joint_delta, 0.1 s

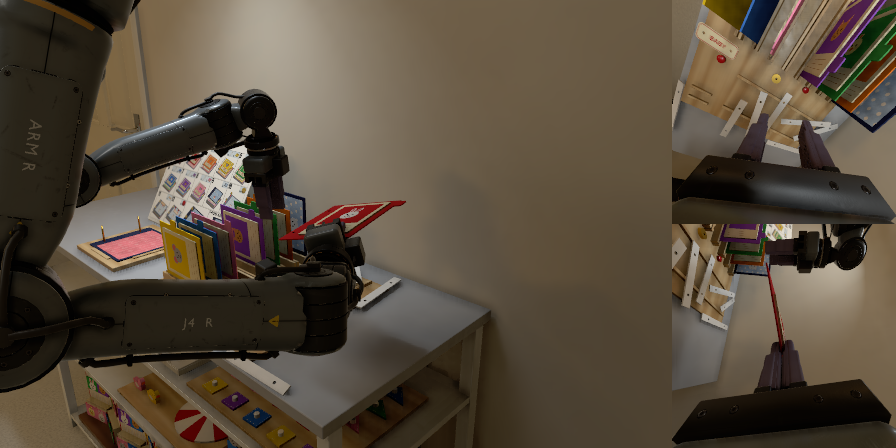R joints -28 4 17 108 -53 14 74, 391 -173 251, 77 63 0, -17 20 96, 5. L joints 11 -5 -11 97 -20 -102 -36, 493 120 203, 11 0 -99, 91 40 10, 44. Torso joints 631. Base. Camera -175 -736 555, 67 66 -34, 70 -71 -1

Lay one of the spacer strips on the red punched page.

R477465515510517496535495 L535491477415481531473496
